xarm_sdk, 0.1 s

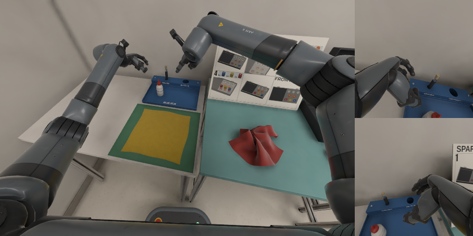R 720 -8 935, 34 44 -83, 79 -61 0, 66, tips 17 6 124, 27 88 125, 6 88 125, -13 41 67. L 792 189 884, 11 -73 -67, -97 -21 8, 20, tips 17 -21 108, 26 -71 109, 6 -44 75, -13 -40 67. Base. Head 2 50. Camera 127 3 1255, 64 2 -77, 3 -100 0
right.set_servo_cartesian([720.3, -7.9, 935.2, -179.7, -33.8, 52.4])
right.set_gripper_position(586)
right.move_thumb(17.1, 5.6, 123.8)
right.move_index(27.3, 88.1, 124.9)
right.move_middle(5.6, 88.4, 124.6)
right.move_ring(-13.1, 40.6, 66.9)
left.set_servo_cartesian([792.1, 189.1, 884.5, 173.6, -47.2, -73.1])
left.set_gripper_position(174)
left.move_thumb(17.2, -21.3, 107.7)
left.move_index(26.2, -70.9, 108.7)
left.move_middle(5.6, -44.1, 74.7)
left.move_ring(-13.1, -40.2, 66.7)
base.move(0.0, 0.0, 0.0)
head.move(1.9, 50.0)

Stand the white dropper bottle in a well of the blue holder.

right.set_servo_cartesian([715.1, 9.5, 919.4, -179.6, -36.3, 53.4])
right.set_gripper_position(587)
right.move_thumb(17.1, 5.3, 123.8)
right.move_index(27.5, 87.5, 124.9)
left.set_servo_cartesian([758.5, 220.1, 905.3, 179.9, -36.3, -85.4])
left.set_gripper_position(178)
left.move_thumb(17.3, -21.3, 107.7)
left.move_middle(5.6, -44.1, 74.8)
left.move_ring(-13.2, -40.3, 66.1)
